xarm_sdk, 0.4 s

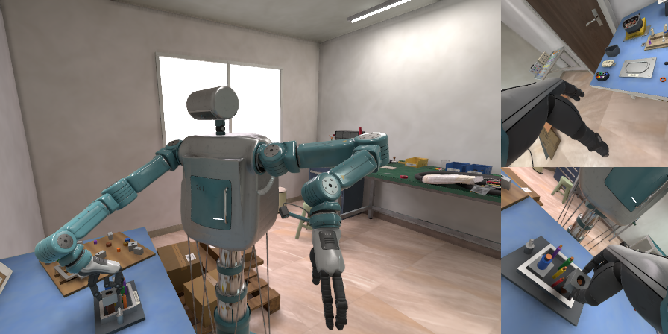R 468 -121 90, 1 -2 -100, -89 45 -2, 19, tips 15 23 124, 16 70 126, 7 45 63. L 372 500 248, 0 0 -100, -86 -50 0, 96, tips 15 12 123, 21 -106 124, 4 -106 125. Base. Camera 821 598 606, -85 -50 -19, -50 86 -2
right.set_servo_cartesian([468.5, -120.8, 89.5, -179.0, -0.8, -116.7])
right.set_gripper_position(170)
right.move_thumb(14.5, 23.0, 124.0)
right.move_index(15.8, 69.9, 125.6)
right.move_middle(6.5, 44.6, 62.8)
left.set_servo_cartesian([372.2, 499.7, 248.0, -179.9, -0.3, -59.7])
left.set_gripper_position(850)
left.move_thumb(15.2, 12.0, 123.1)
left.move_index(21.2, -105.7, 124.2)
left.move_middle(4.1, -106.2, 125.3)
base.move(0.0, 0.0, 0.0)

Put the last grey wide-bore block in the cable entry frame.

right.set_servo_cartesian([468.6, -121.0, 75.9, -178.9, -0.9, -116.7])
right.set_gripper_position(39)
right.move_thumb(16.4, 33.1, 122.0)
right.move_index(16.8, 59.9, 123.6)
right.move_middle(6.5, 44.6, 62.7)
left.set_servo_cartesian([372.6, 499.4, 247.8, -180.0, -0.3, -59.7])
